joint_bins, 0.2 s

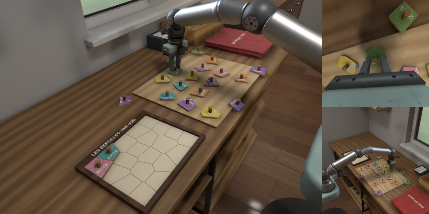R joints 4 63 -11 45 10 69 -1, 755 -103 37, 5 -1 -100, -20 -98 0, 28. Torso joints 405. Camera 175 722 555, 51 -62 -60, -79 -61 -4

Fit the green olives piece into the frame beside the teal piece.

128 128 128 128 128 128 128 1 128
